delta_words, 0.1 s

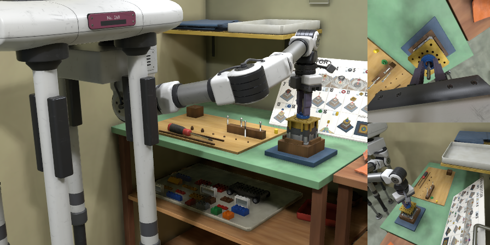R 375 377 1463, 0 100 0, 37 0 -93, 23. Base. Camera 1309, -1 27 96, 100 2 0

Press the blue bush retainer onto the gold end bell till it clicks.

R down 1 tipaway 0 open 15 B500500500
